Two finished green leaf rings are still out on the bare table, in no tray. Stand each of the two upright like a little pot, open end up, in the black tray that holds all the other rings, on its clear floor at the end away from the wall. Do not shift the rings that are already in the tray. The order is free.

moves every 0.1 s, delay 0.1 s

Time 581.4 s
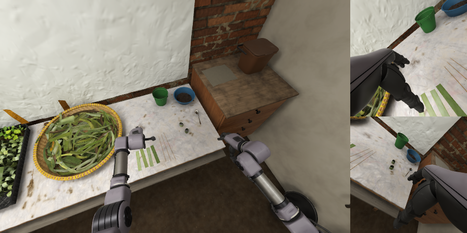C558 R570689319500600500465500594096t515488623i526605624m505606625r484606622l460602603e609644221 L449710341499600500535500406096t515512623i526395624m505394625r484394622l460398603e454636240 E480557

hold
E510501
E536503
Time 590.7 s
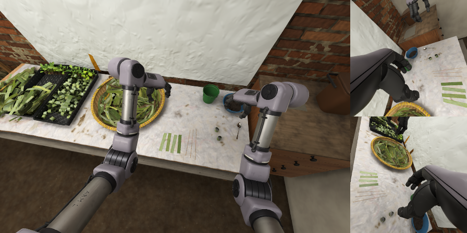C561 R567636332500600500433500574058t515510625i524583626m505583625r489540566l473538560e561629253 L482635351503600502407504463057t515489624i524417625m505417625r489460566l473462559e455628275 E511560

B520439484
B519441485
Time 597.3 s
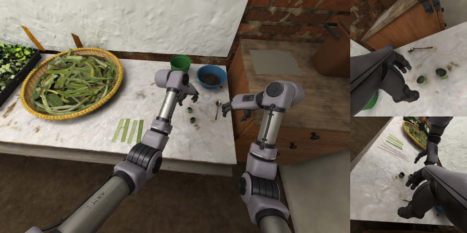C561 R567642328500600500408500539058t515510625i524583626m505583625r489540566l473538560e566627254 L517657359500600500409500460057t515489624i524417625m505417625r489460566l473462559e477618274 E511560

L504508499
hold
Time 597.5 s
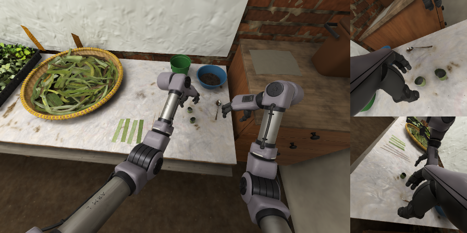C561 R567643328500600500407500536058t515510625i524583626m505583625r489540566l473538560e566626254 L519659358500600500409500460057t515489624i524417625m505417625r489460566l473462559e478618274 E511560

hold
hold
hold
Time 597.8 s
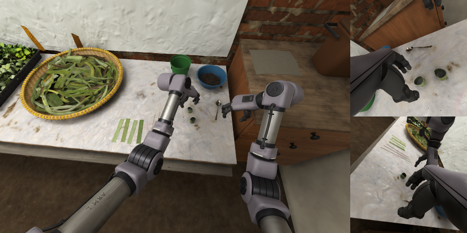C561 R567642328500600500407500536058t515510625i524583626m505583625r489540566l473538560e566626254 L519660358500600500409500459057t515489624i524417625m505417625r489460566l473462559e478618273 E511560

L504508500t500499500i500501500
L508517500499500500500t500495500i500504500m500504500
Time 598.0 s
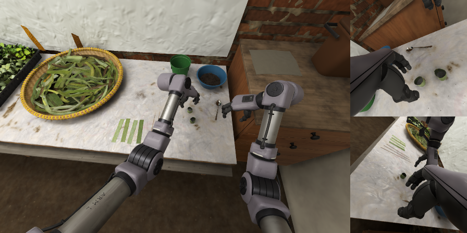C561 R567642328500600500407500536058t515510625i524583626m505583625r489540566l473538560e566626254 L519660358500600501409500459057t515489624i524417625m505417625r489460566l473462559e478618273 E511560

L508524500i500505500m500505500
L505524500t500496500i500505500m500505500
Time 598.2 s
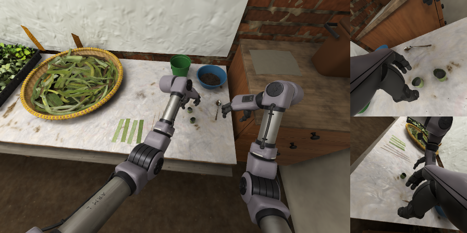C561 R567642328500600500407500536058t515510625i524583626m505583625r489540566l473538560e566626254 L521664358500600499409500460053t515487624i524419625m505419625r489460566l473462559e478618274 E511560

L502522500t500492499i500504499m500503499r500500499l500500499
R500500500 L501518500t500499500i500501500m500501500r500500499l500501500
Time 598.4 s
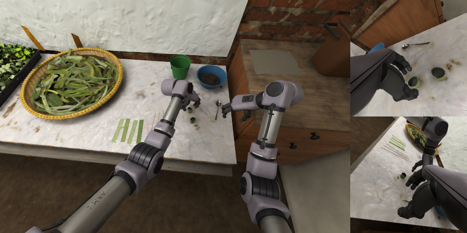C561 R567642328500600500407500536058t515510625i524583626m505583625r489540566l473538560e566626254 L522669358500600499409499460047t515484624i523422625m505422625r489460566l473462559e478617274 E511560

L501513500t500496500i500503500m500503500l500501500
L501508500t500503501i500499501m500500501r500500501l500500501
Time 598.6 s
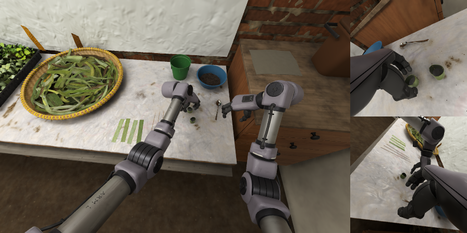C561 R567642328500600500407500536058t515510625i524583626m505583625r489540566l473538560e566626254 L522673358500600499409500460044t515482624i523423625m505423625r489460565l473463559e478617275 E511560

L500503501t500502500
hold
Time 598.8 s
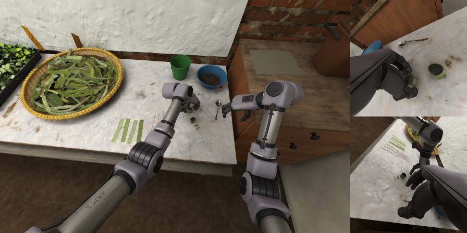C561 R567642328500600500407500536058t515510625i524583626m505583625r489540566l473538560e566626254 L522674358500600499409500460043t515482625i523423626m505424625r489460566l473463560e478617275 E511560

L500500500
hold
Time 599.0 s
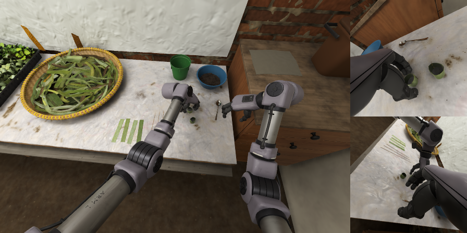C561 R567642328500600500407500536058t515510625i524583626m505583625r489540566l473538560e566626254 L522674359500600500409500459046t515484624i523423626m505423626r489460566l473463560e478616275 E511560

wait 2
Lt500496500i500505499m500504499
Lt500493500i499508499m500507499
